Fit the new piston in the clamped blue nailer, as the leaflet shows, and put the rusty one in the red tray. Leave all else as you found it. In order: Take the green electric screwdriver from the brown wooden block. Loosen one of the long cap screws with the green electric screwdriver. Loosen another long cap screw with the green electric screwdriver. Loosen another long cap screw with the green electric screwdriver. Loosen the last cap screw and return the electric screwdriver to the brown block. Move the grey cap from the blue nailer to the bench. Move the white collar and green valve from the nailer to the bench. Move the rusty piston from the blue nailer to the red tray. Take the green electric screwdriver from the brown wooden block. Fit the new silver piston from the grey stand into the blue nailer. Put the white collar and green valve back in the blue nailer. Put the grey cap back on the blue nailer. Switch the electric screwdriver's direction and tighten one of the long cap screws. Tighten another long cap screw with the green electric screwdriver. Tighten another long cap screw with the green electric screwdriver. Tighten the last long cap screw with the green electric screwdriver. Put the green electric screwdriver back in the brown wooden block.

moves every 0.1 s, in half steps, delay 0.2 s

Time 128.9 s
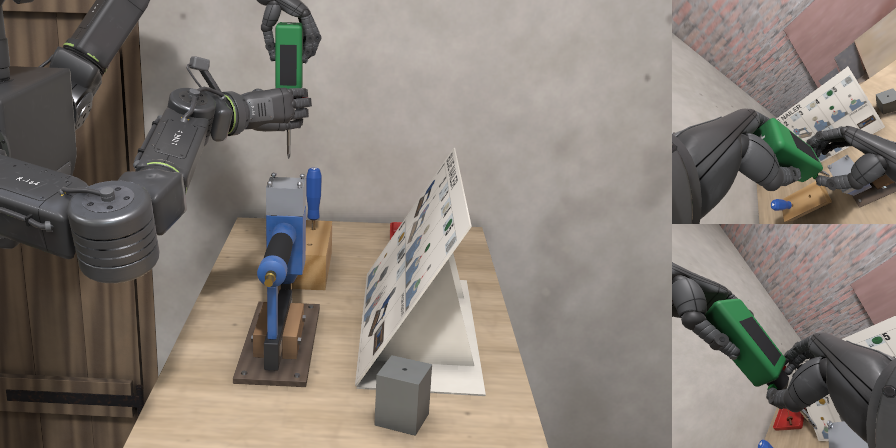C520 R479567592520514597597487482033t514519604i517568605m504561604r490560602l477561592e435584483 L480551595499600495400499497036t511483604i517435606m503434605r490442602l477439592e413519658

Rt500501500i500501500r500502500l500501500
Rt500500499i500502500r500503500l500502500
R496498501t500499500i500502500m500502500r500503500l500503500
Rt500497500i500502500m500503500r500503500l500504500
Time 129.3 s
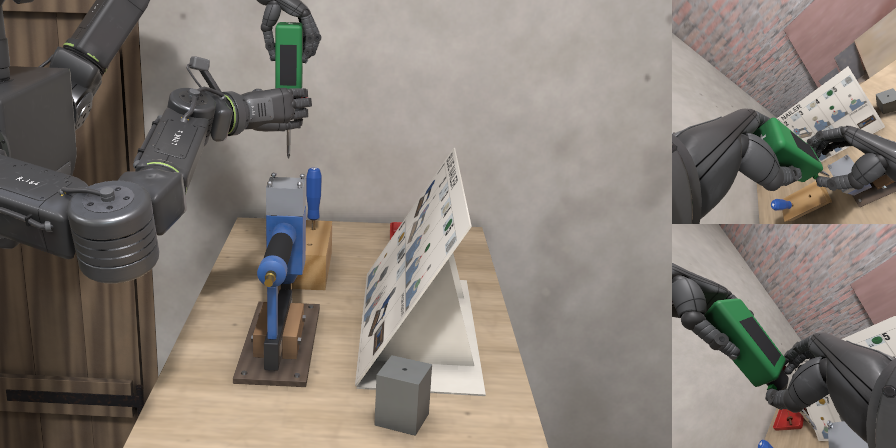C520 R479567592520514597597487482035t514518604i516570606m504562604r490560602l477561592e435584483 L480551595499600495400499497036t512483604i518435606m503434605r490442602l477439592e413519658

Rt500492500i501505500m500507500r500507500l500508500
Rt499486501i501511500m500512501r500514500l501511499
Rt499484500i502513499m500514500r500515500l501512498
Rt499488500i501507499m500510500r500511500
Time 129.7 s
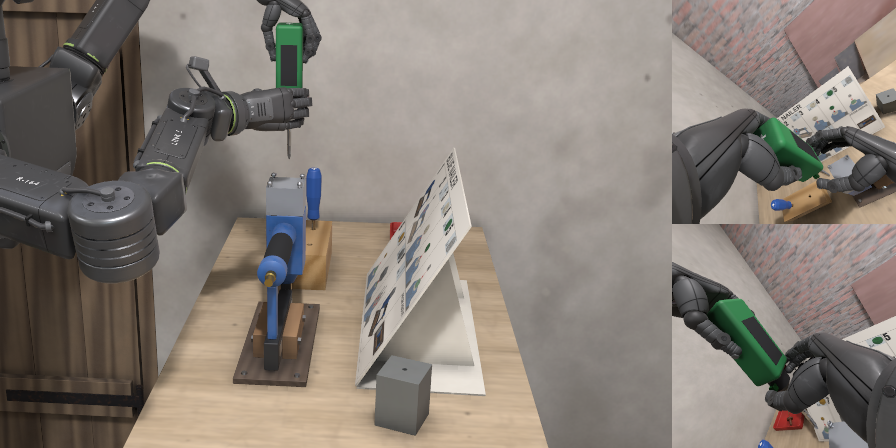C520 R479567592520513597597486482044t514514604i516575606m504567604r490566602l476568592e435584483 L480551595499600495400499497036t513483604i518435606m503434605r490442602l477439592e413519658

Ri501500500m500506500
Ri500496500r500502500l500502499
Ri500496500l500502499
Rl500501500
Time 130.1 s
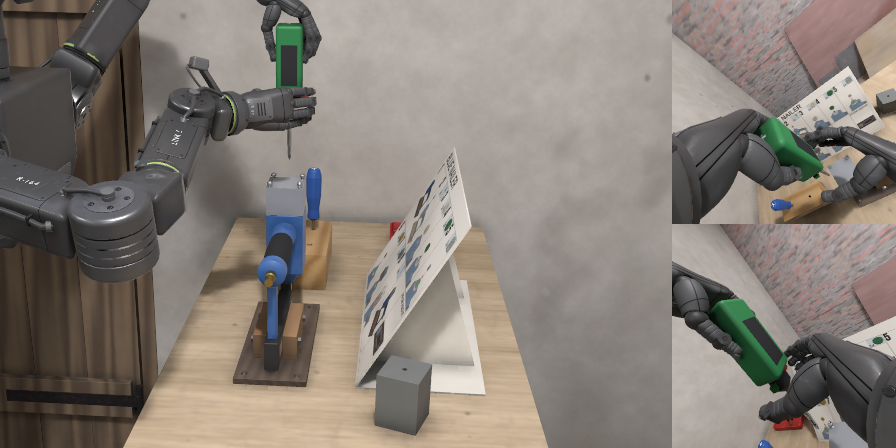C520 R479567592520514597597486482068t513499604i518581605m504580605r490580602l477578590e435584483 L480551595499600495400499497036t513483604i518435606m503434605r490442602l477439592e413519658

Ri500499500
hold
R495498497l499501500
R494498485
R490496472
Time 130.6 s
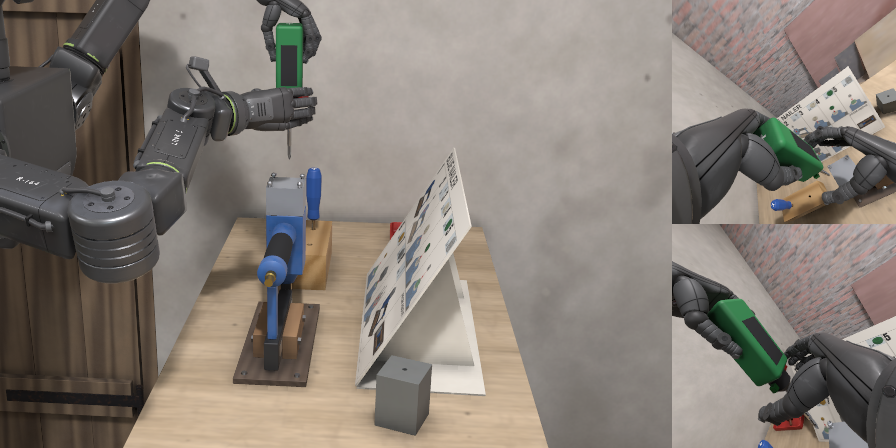C520 R479567592520514597597486482068t513499604i518580605m504580605r490580602l477579590e435584483 L480551595499600495400499497036t513483604i518435606m503434605r490442602l477439592e413519658

R487492454
R486490442l500501500
R488494433e456488437
R494504431498496499500
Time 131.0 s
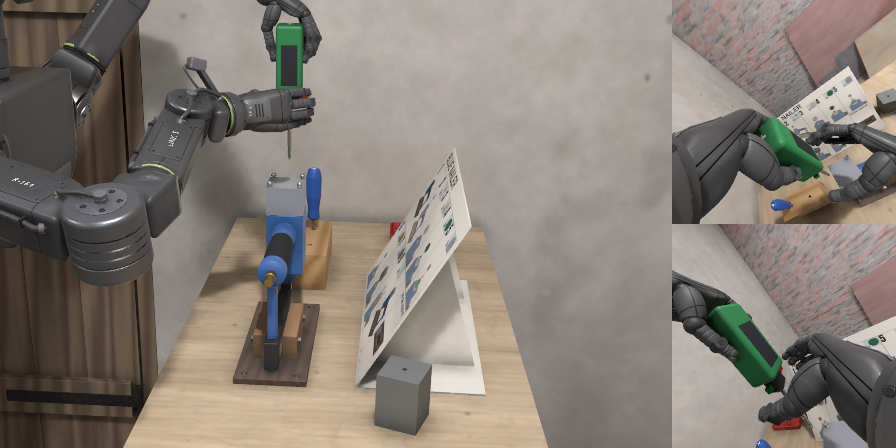C520 R478566587520514597597486482068t513499604i518580605m504580605r490580602l476580590e432584478 L480551595499600495400499497036t513483604i518435606m503434605r490442602l477439592e413519658

R505518436491486496500
R517532441484474494500 L498496501500502500500
R527542447477466492500 L502498499500508500500
R534550451476462490500 L504498499498518501500
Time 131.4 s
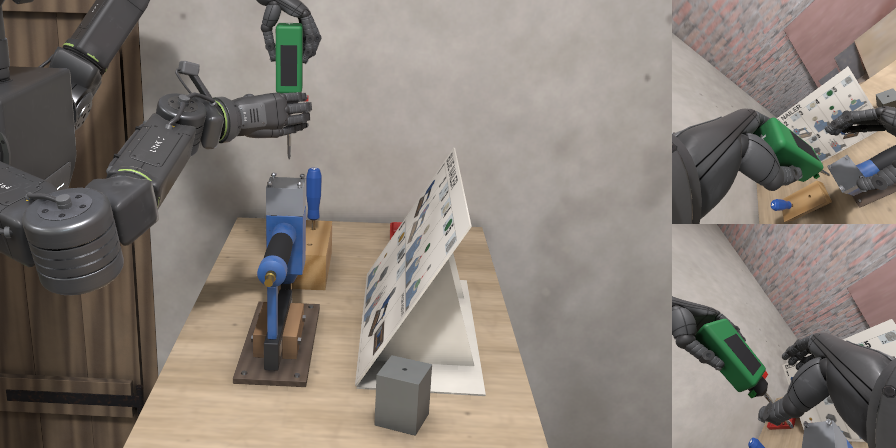C520 R477568577517516597598485486068t513499604i518580605m504580605r490580602l476581589e424582468 L480551595499600495400499497036t513483604i518435606m503434605r490442602l477439592e413519658

R537554453476462488500 L508500498498530501500
R541556453476462488500 L512500499498540501500
R543554451475464486500 L514500498499546498500
R545554451475464486500e512392544 L516502498499548498500
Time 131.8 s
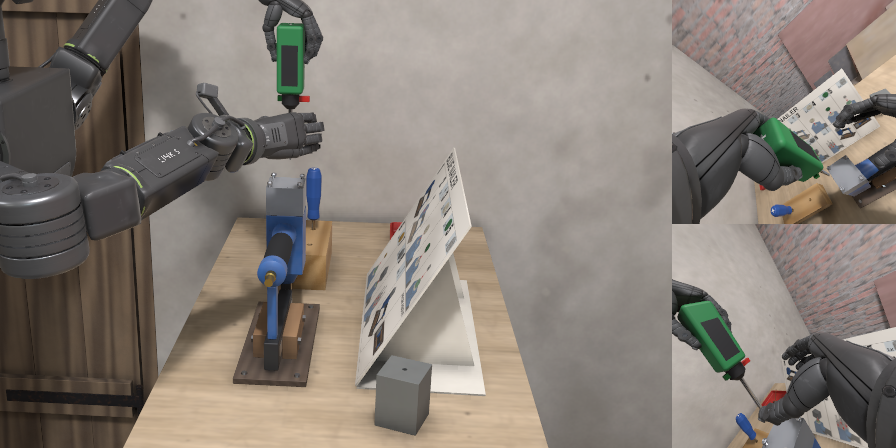C520 R482577570497528596597479509068t513499604i518580605m504580605r490580602l476581589e420569464 L481551595498600495400499507036t513483604i518435606m503434605r490442602l477439592e416521660

R539558454474466488500 L516502498499548498500
R533566462475466490500 L515500496498548501500e525530510
R524568481480476495500 L514502496498548501500
R514564498 L514502496498546501500
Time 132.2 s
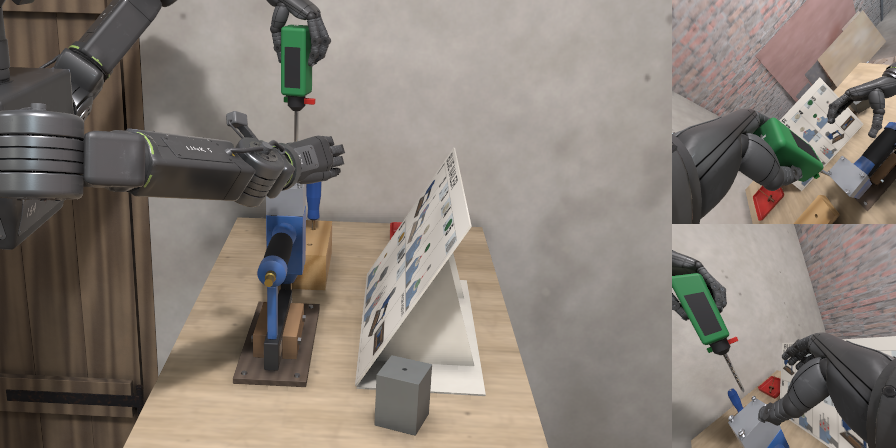C520 R489586563482540590592475530068t513499604i518580605m504580605r490580602l476581589e422555471 L484552594497600496405499533036t513483604i518435606m503434605r490442602l477439592e420527663

R506546507 L510508497500534500500
R500526506498498499500 L504512499500522500500
L499510498
hold
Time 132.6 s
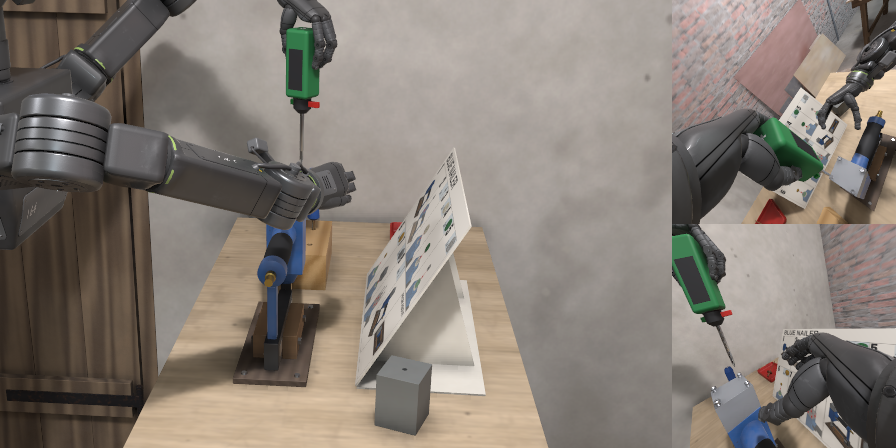C520 R492596562475546585589476539068t513499604i518580605m504580605r490580602l476581589e426557474 L487553594496600496415498553036t513483604i518435606m503434605r490442602l477439592e423530664

hold
hold
L498498501
hold
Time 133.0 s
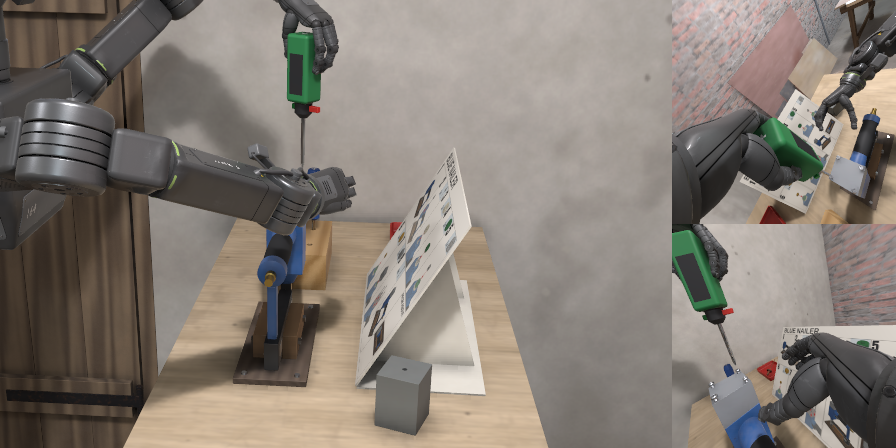C520 R491596562475547585589475539068t513499604i518580605m504580605r490580602l476581589e426558474 L487554593496600496417499556036t513483604i518435606m503434605r490442602l477439592e424531664

hold
hold
R496498501
R497498503
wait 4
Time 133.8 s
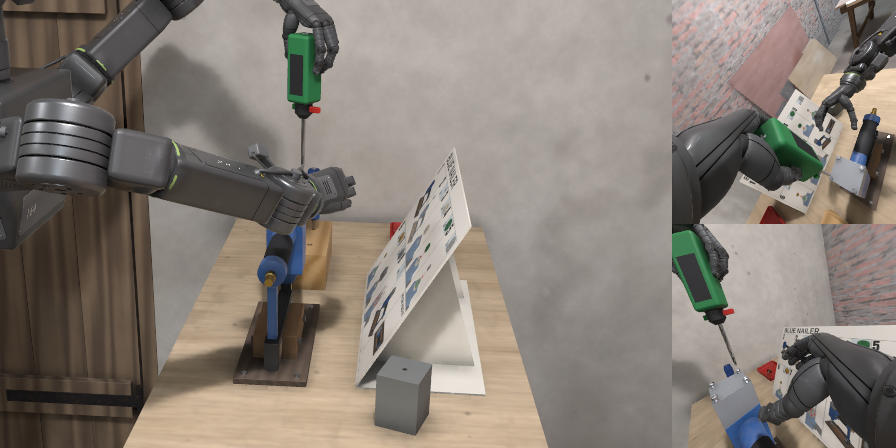C520 R491596563475547585589475539068t513499604i518580605m504580605r490580602l476581589e426558474 L487554593496600496417499556036t513483604i518435606m503434605r490442602l477439592e424531664

L496500499
L496506499
L496510499
L498514501
L498516501
L496516501
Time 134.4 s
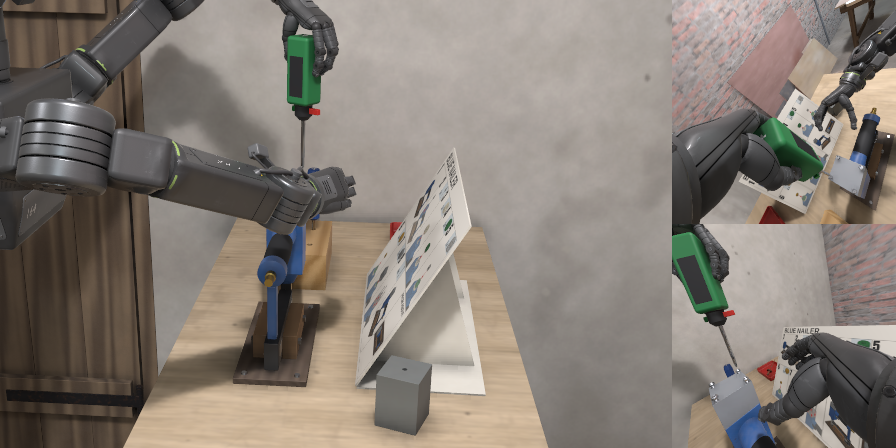C520 R491596563475547585589475539068t513499604i518580605m504580605r490580602l476581589e426558474 L487555593496600496417499556036t513483604i518435606m503434605r490442602l477439592e424532665

L496516501
L496516499500502500500
hold
L500514500
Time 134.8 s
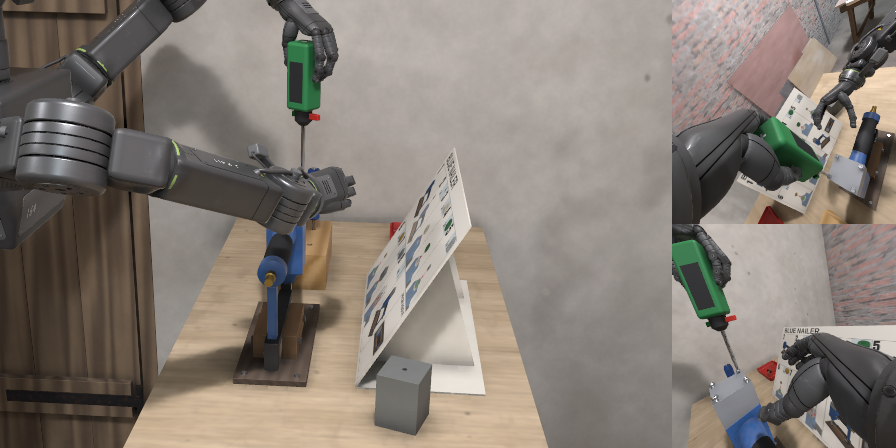C520 R491596563475547585588475539068t513499604i518580605m504580605r490580602l476581589e426558474 L486557593496600496417499556036t513483604i518435606m503434604r490442602l477439592e424532666

hold
hold
hold
hold
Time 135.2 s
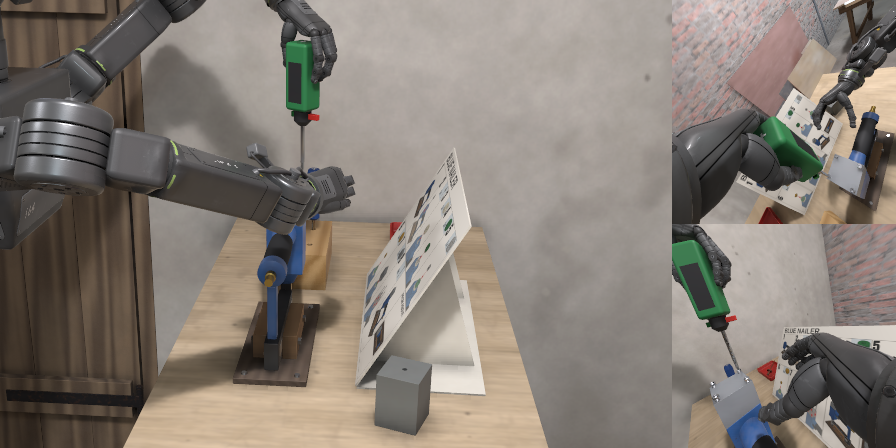C520 R491596562475547585589475539068t513499604i518580605m504580605r490580602l476581589e426558474 L486557593496600496417499556036t513483604i518435606m503435604r490442602l477439592e424533666

hold
hold
L500512500500502500500
hold
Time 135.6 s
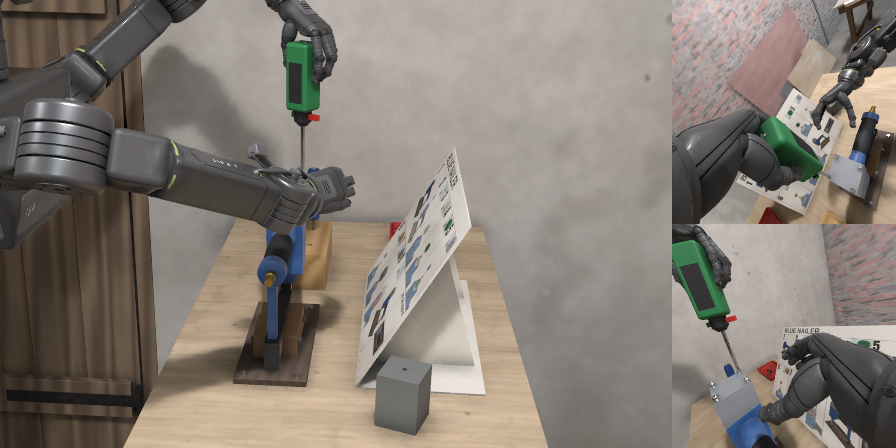C520 R491596562475547585589475539068t513499604i518580605m504580605r490580602l476581589e426558474 L486558593496600496417499556036t513483604i518435606m503435604r490442602l477439592e424533666

hold
hold
L499512502
hold
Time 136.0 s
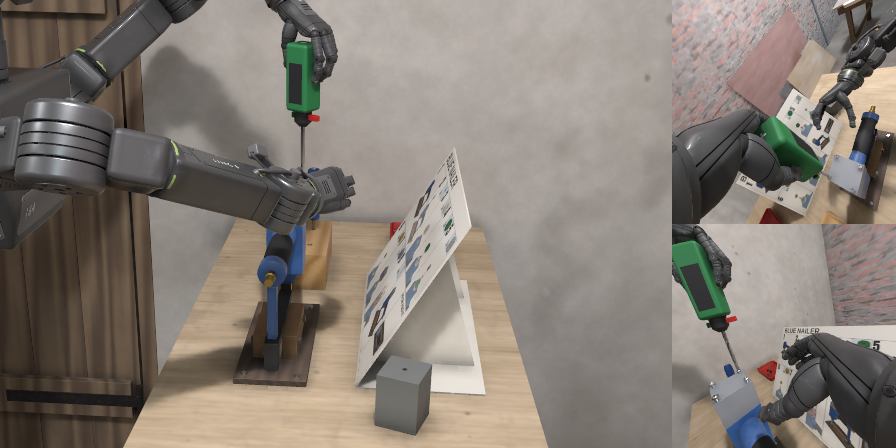C520 R491596562475547585589475539068t513499604i518580605m504580605r490580602l476581589e426558474 L486558593496600496418499557036t513483604i518435606m503435604r490442602l477439592e424533666

hold
L500512500
L500512500
hold
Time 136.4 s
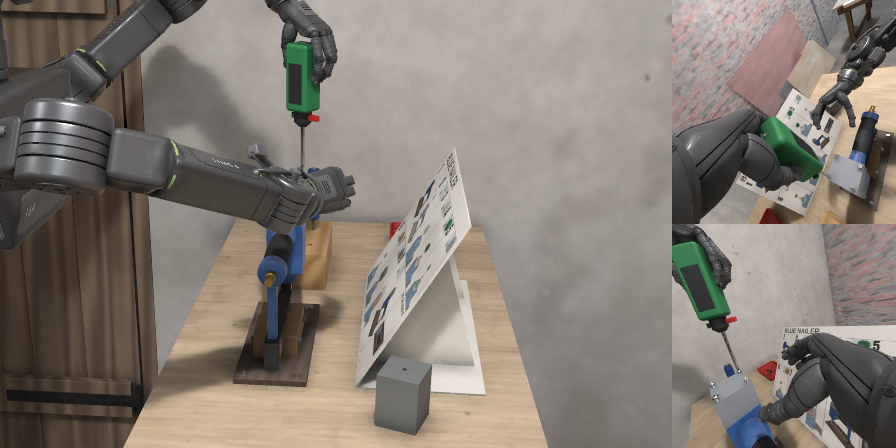C520 R491596562475547585589475539068t513499604i518580605m504580605r490580602l476581589e426558474 L486558593496600496418499557036t513483604i518435606m503435604r490442602l477439592e424533666

L500514500501502502500
hold
hold
hold
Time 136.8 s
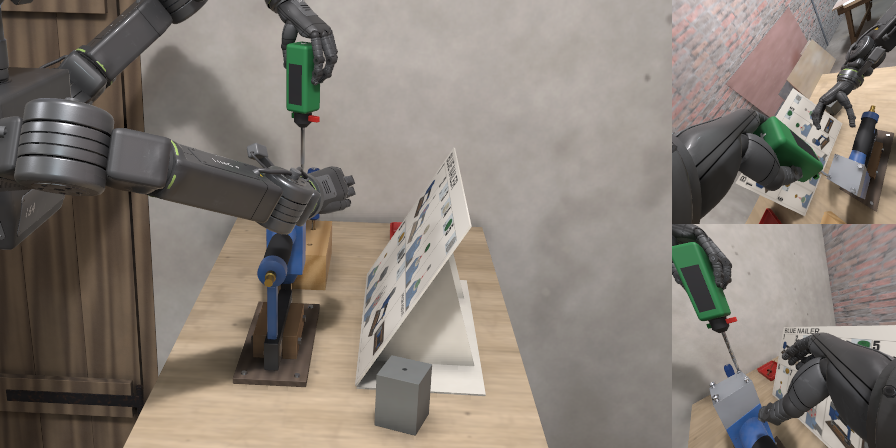C520 R491596562475547585589475539068t513499604i518580605m504580605r490580602l476581589e426558474 L486558593496600496418499557036t513483604i518435606m503435604r490442602l477439592e424533666

hold
hold
hold
hold
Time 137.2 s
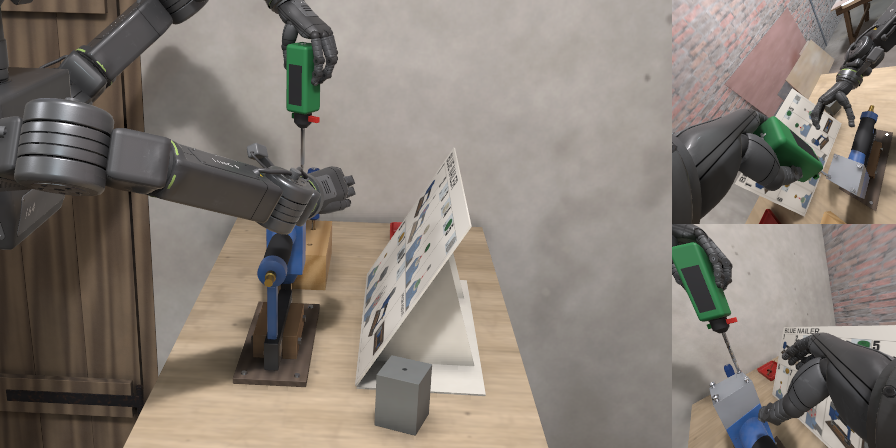C520 R491596562475547585589475539068t513499604i518580605m504580605r490580602l476581589e426558474 L486558593496600496418499558036t513483604i518435606m503435604r490442602l477439592e425533666

hold
L499512502500502500500t502462483i498524493m501514496
hold
L498512501
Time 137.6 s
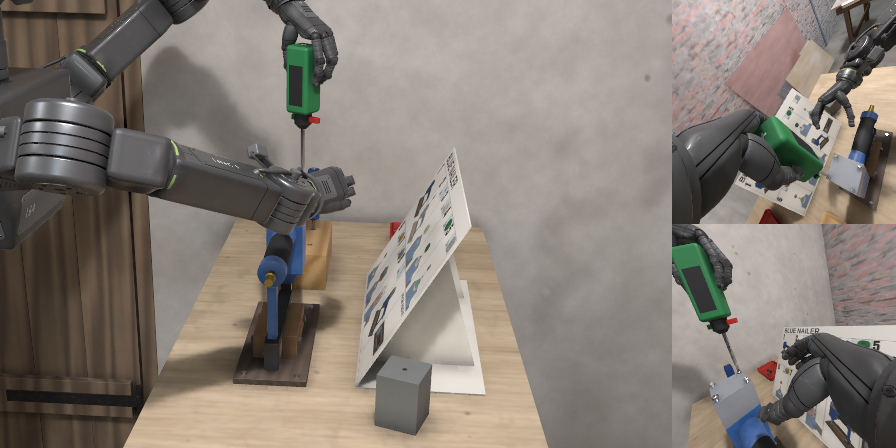C520 R491596563475547585589475539068t513499604i518580605m504580605r490580602l476581589e426558474 L487559593496600496418499558035t517483604i518435606m503436604r490444601l477439592e424533666

Lt493462483i502525493m501511497r500496501
L500498500500500500500t488462483r500498500
Lt486462483i503524494m501508498r499498501
L499498498t484462483
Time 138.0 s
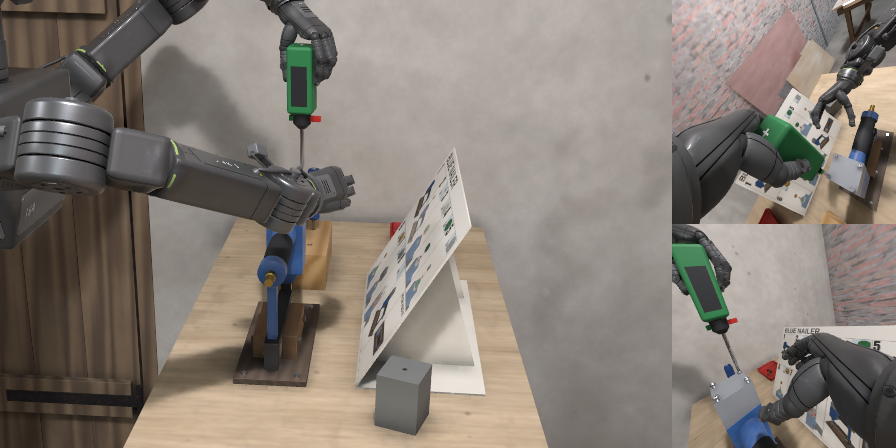C520 R491596563475547585588475539068t513499604i518580605m504580605r490580602l476581589e426558474 L486559594496600495418500557032t527482603i514435605m503440603r490443602l477439592e424533666

hold
hold
L498496499500492500500
L496494499500478500500
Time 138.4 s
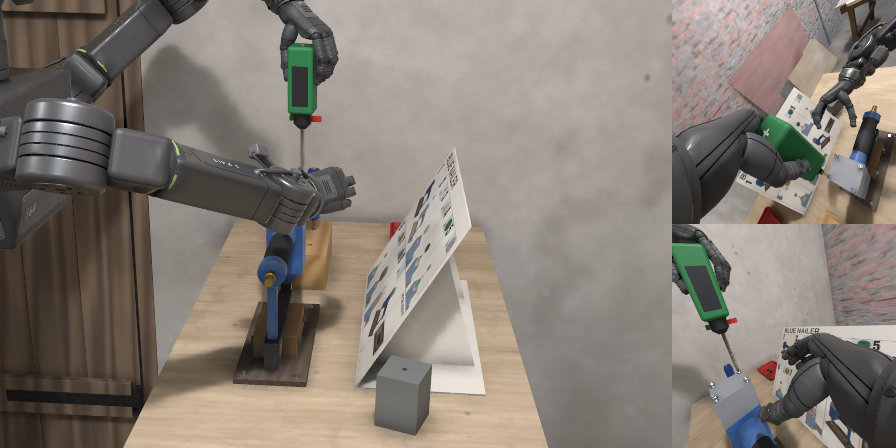C520 R491596563475547585589475539068t513499604i518580605m504580605r490580602l476581589e426558474 L487559594496600495417499556032t526482603i514435605m502440604r489441603l477439592e424533666

L496492499500466500500
L496492501500462500500t485462483m502509498
L496490501499464498500
L496490501499468498500
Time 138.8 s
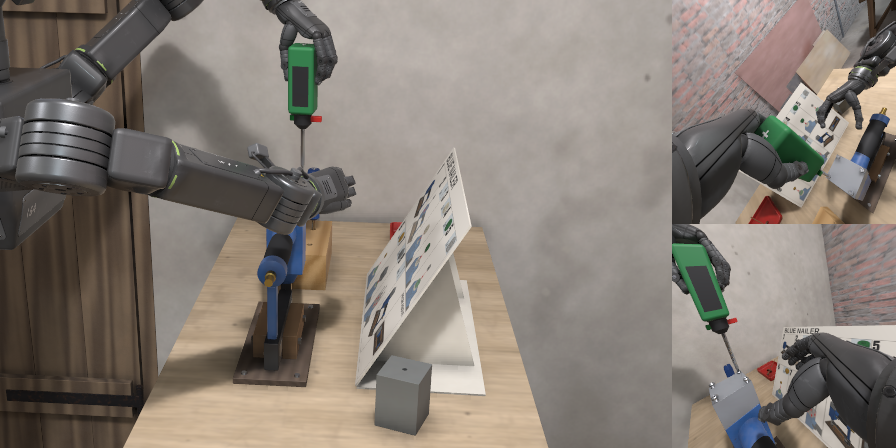C520 R491596562475547585589475539068t513499604i518580605m504580605r490580602l476581589e426558474 L487558593496600495409499542034t520483604i515434606m502437604r489441603l477439592e423530665

L496488501499476498500t490462483i502525493m502512496r501505498e489480484
L496482501
L496474501499494498500r501507498
L492464500499502498500
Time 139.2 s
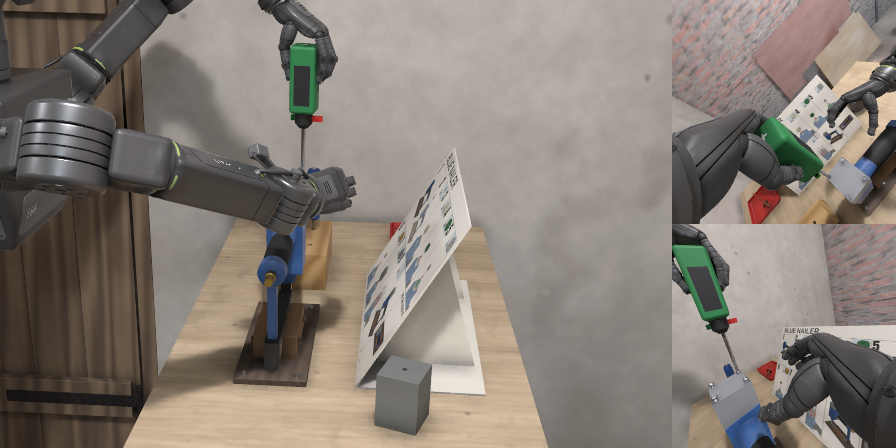C520 R492596562475547585589475539068t513499604i518580605m504580605r490580602l476581589e426558474 L487558593497600495404499527036t514483604i517435606m504435605r489440602l477439592e421527663

L480462489499514498500t504461483i500524493m500512497r500506499
L463460473499528498500
L442462454498540499500
L428486443500546500500m500513496r500497500
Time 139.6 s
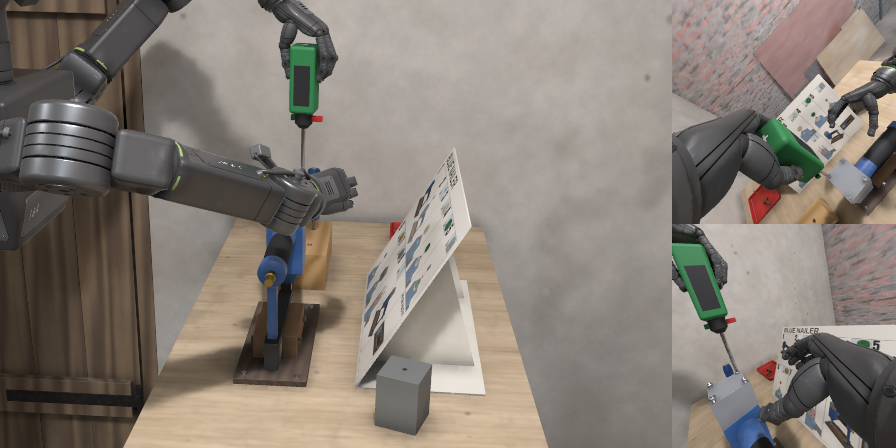C520 R492597563475547585589476539068t513499604i518580605m504580605r490580602l476581589e426557474 L486555592497600494405499530036t514483604i517435606m504435606r489444602l477439592e420526662

L440506446499544502500e510508499
L455512458499540502500
L472512474499528502500r501502500
Lt504462483r501504499
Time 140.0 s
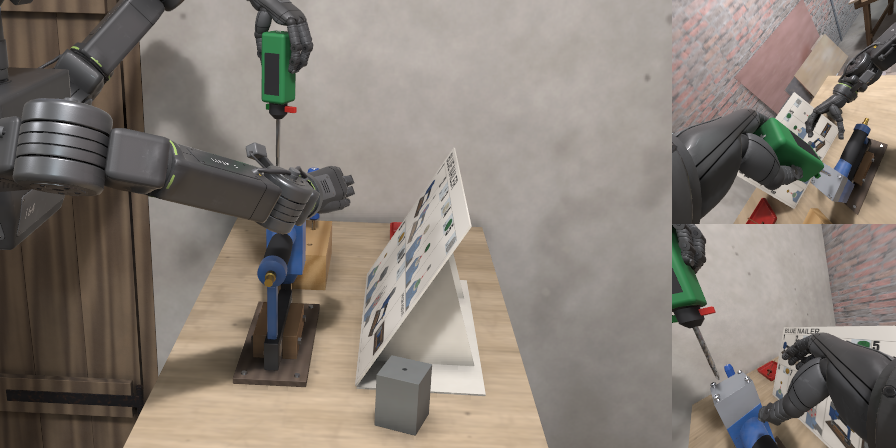C520 R491596562475547585589475539068t513499604i518580605m504580605r490580602l476581589e426558474 L476553584496600495414500552036t514483604i518435606m504435605r489442602l477439592e421527662

hold
Lr500499500
hold
L498498501
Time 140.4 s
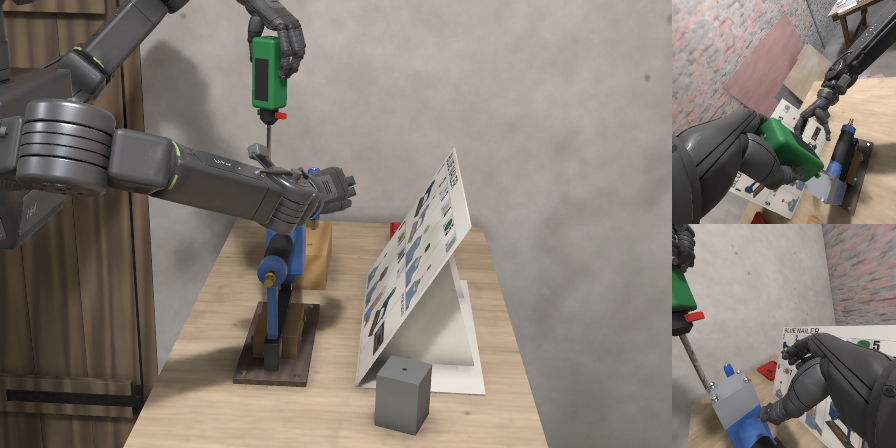C520 R491596563475547585589475539068t513499604i518580605m504580605r490580602l476581589e426558474 L474554582495600495418499557036t514483604i518435606m504435605r490444601l477439592e421528663

Lt504461483r500502500
hold
hold
L494498502r500497501
